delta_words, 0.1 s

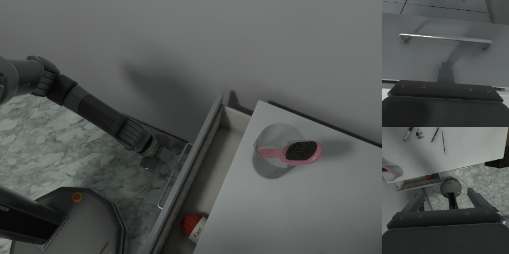R -25 453 -102, 0 100 0, -52 0 -85, 110. L -35 1057 299, 63 72 -29, 42 0 91, 0. Camera 1219, 1 92 39, 100 -1 0

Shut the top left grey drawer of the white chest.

R right 1 down 1 near 1 tipaway 0 L right 42 up 3 near 20 tipright 1 open 1
